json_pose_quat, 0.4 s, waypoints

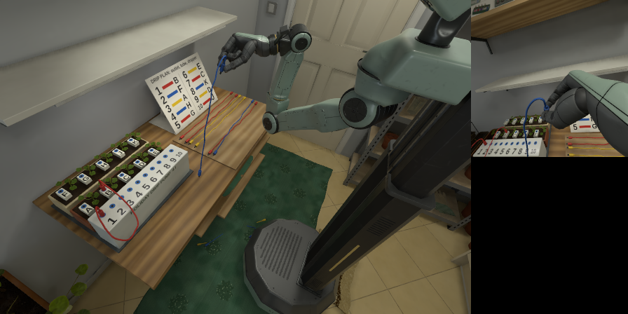R 541 6 1272, 34 73 -59, 94 -23 25, 1, tips 20 41 148, 22 69 150, 8 54 75, -13 52 68. Base. Camera 174 675 1613, 27 -64 -72, -88 -47 9
{"arm": {"position": [0.541, 0.006, 1.272], "rotation": [0.181, -0.667, -0.593, -0.414], "gripper": 0.001, "thumb": [0.020, 0.041, 0.148], "index": [0.022, 0.069, 0.150], "middle": [0.008, 0.054, 0.075], "ring": [-0.013, 0.052, 0.068]}, "base": [0.000, 0.000, 0.000]}

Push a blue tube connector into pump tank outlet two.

{"arm": {"position": [0.498, 0.150, 1.272], "rotation": [0.320, -0.581, -0.645, -0.380], "gripper": 0.000, "thumb": [0.023, 0.055, 0.144], "index": [0.024, 0.056, 0.146], "middle": [0.008, 0.054, 0.076]}}
